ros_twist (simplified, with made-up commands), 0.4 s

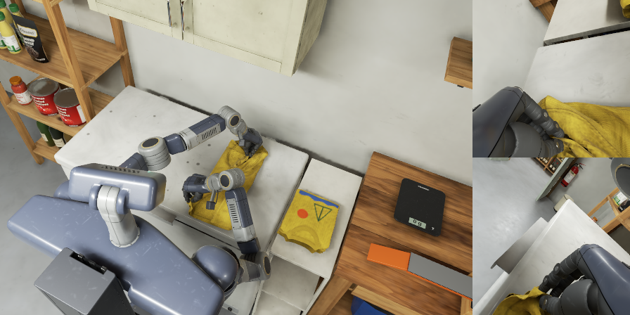R 388 47 47, -1 17 -99, -11 98 17, 0, tips 15 39 124, 23 52 126, 3 54 127, -13 47 121, -27 49 109. L 695 -52 45, -6 7 -100, -67 73 9, 0, tips 15 -38 125, 22 -50 126, 3 -46 125, -12 -47 121, -28 -49 110. Base. Camera -236 -373 1211, 59 24 -77, 44 -90 5

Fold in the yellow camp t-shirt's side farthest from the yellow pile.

right_twist: {linear: {x: 0.001, y: 0.021, z: -0.011}, angular: {x: -0.14, y: -0.02, z: 0.09}}
right_gripper: {position: 0.000}
right_thumb: {thumb_x: 0.000, thumb_y: 0.000, thumb_z: 0.000}
right_index: {index_x: 0.000, index_y: 0.000, index_z: 0.000}
right_middle: {middle_x: 0.000, middle_y: 0.000, middle_z: 0.000}
right_ring: {ring_x: 0.000, ring_y: 0.000, ring_z: 0.000}
right_little: {little_x: 0.000, little_y: 0.000, little_z: 0.000}
left_twist: {linear: {x: 0.000, y: 0.000, z: 0.000}, angular: {x: 0.00, y: 0.00, z: 0.00}}
left_gripper: {position: 0.000}
left_thumb: {thumb_x: 0.000, thumb_y: 0.000, thumb_z: 0.000}
left_index: {index_x: 0.000, index_y: 0.000, index_z: 0.000}
left_middle: {middle_x: 0.000, middle_y: 0.000, middle_z: 0.000}
left_ring: {ring_x: 0.000, ring_y: 0.000, ring_z: 0.000}
left_little: {little_x: 0.000, little_y: 0.000, little_z: 0.000}
cmd_vel: {linear: {x: 0.000, y: 0.000}, angular: {z: 0.000}}
